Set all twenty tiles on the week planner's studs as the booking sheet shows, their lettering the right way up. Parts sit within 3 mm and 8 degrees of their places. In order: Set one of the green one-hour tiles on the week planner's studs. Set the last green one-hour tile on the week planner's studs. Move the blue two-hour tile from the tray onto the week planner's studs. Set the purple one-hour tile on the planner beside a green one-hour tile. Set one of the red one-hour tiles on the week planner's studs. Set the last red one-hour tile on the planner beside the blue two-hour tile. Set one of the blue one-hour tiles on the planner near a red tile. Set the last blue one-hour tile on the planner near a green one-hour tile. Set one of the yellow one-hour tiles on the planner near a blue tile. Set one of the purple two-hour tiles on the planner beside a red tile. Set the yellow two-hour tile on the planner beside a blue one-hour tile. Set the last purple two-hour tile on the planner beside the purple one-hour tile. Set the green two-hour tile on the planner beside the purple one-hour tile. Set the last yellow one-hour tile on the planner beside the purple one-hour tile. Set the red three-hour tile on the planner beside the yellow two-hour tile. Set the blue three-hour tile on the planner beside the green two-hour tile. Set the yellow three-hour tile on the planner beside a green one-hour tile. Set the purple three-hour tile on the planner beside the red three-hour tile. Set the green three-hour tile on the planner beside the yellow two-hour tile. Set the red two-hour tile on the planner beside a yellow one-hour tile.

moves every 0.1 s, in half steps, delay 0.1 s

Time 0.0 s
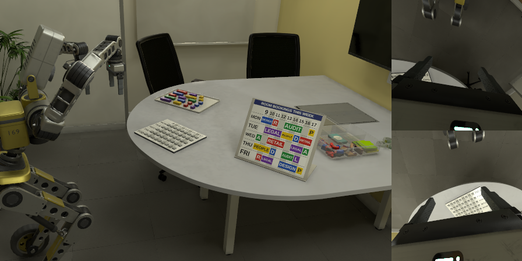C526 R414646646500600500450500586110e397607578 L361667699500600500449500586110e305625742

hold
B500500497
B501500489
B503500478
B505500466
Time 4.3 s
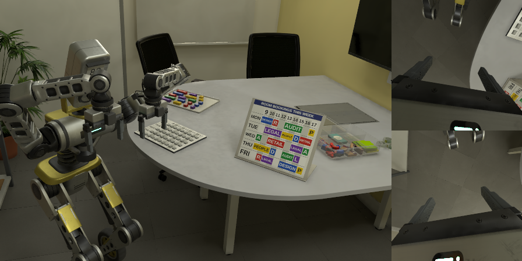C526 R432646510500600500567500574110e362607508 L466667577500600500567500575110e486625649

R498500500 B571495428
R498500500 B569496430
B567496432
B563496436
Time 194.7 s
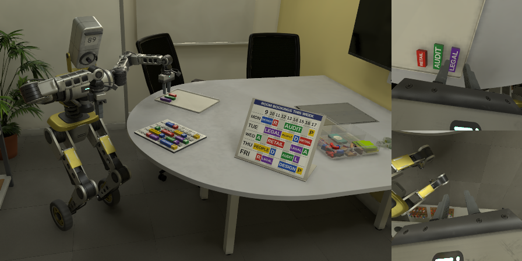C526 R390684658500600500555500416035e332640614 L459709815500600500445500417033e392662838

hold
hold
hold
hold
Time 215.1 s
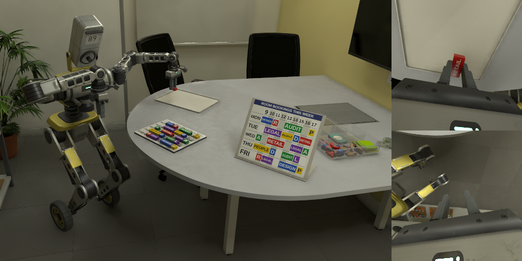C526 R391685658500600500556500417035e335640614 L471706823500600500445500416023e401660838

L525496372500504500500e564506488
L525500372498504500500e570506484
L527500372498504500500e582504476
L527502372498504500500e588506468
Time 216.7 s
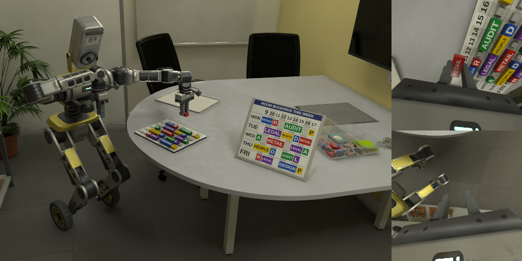C526 R391684658500600500556500417035e335640614 L492706717499600500436499423023e464670784

L527500372498504498500
L527500374498504498500
L525502378500504498500
L520512398500504498500
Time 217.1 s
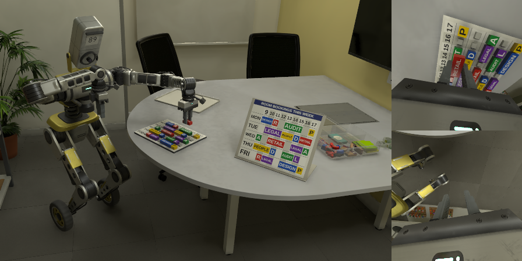C526 R391684658500600500556500417035e335640614 L497705689499600500434499425023e466669755

L518524424498504498500
L512534460
L506538486
L504530500
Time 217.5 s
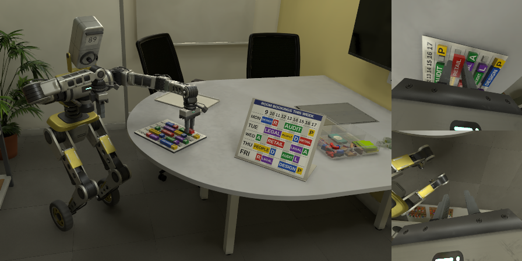C526 R391684658500600500556500417035e335640614 L500712675500600500433500426023e461668735

L502518502
hold
hold
hold
L500512500
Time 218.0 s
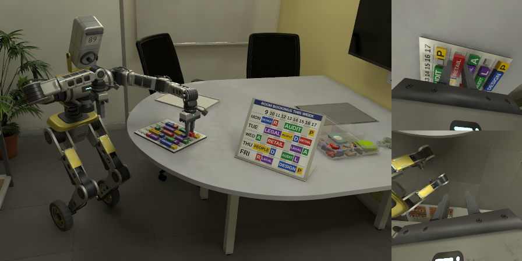C526 R391684658500600500556500417035e335640614 L500714676500600500433500426023e461669736

L500522500
L500528502
L500526502
L500520500
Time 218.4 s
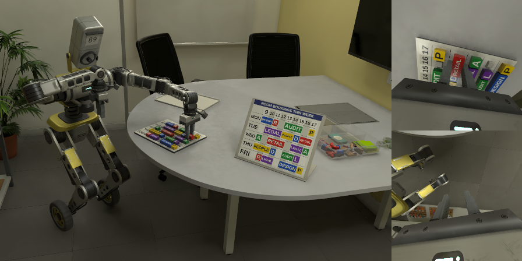C526 R391684658500600500556500417035e335640614 L500719676500600500433500426023e461671736

L500514498
L500510500
hold
hold
L500502500500500500510
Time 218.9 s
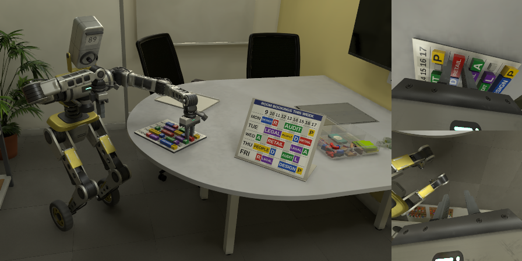C526 R391684658500600500556500417035e335640614 L500721676500600500433500426023e461672736

hold
hold
hold
L500492500
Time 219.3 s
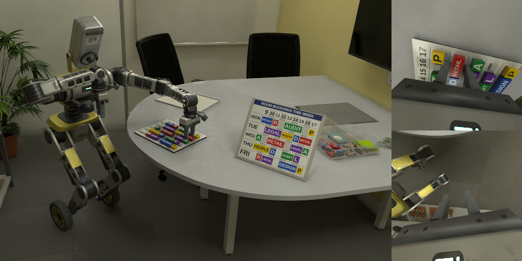C526 R391684658500600500556500417035e335640614 L500721676500600500433500426033e461673736

L500478500
L490450504
L472418510
L448394518
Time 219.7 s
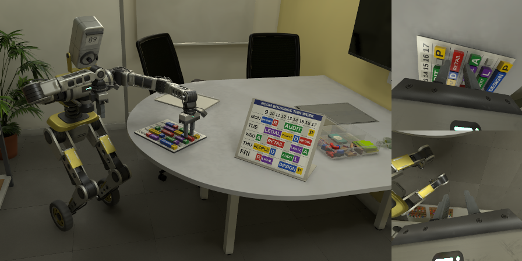C526 R391684658500600500556500417035e335640614 L499714676500600500433500426033e462670737

L422386528e516444552
L422406530e510434554
L444438522e504446532
L472470512e500466516
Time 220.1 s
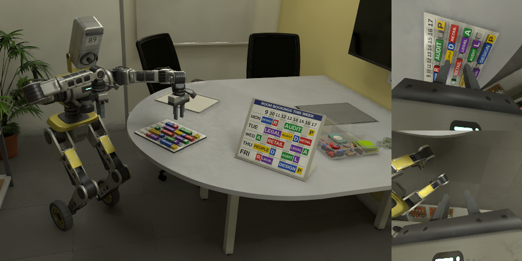C526 R391684658500600500556500417035e335640614 L483691682501600499433500426033e464657749

L488490504502500502500e498484506
Le500500496
hold
hold
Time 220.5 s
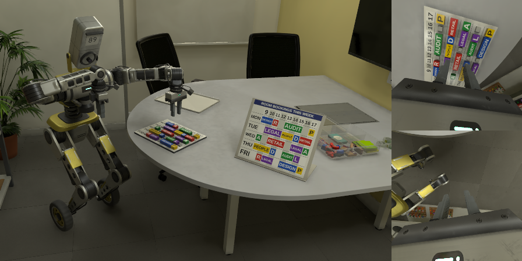C526 R391684658500600500556500417035e335640614 L482690682500600500433500426033e464655749

hold
hold
hold
hold
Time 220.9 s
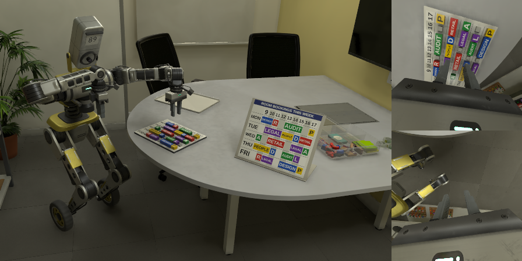C526 R391684658500600500556500417035e335640614 L482690682500600500433500426033e464655749

hold
hold
hold
hold
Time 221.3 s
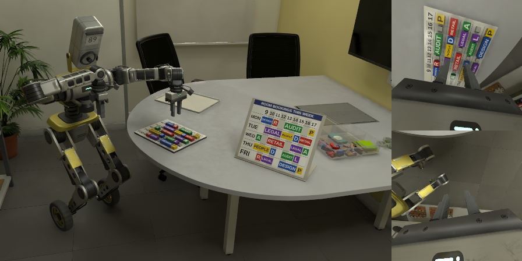C526 R391684658500600500556500417035e335640614 L482690682500600500433500426033e464655749

done
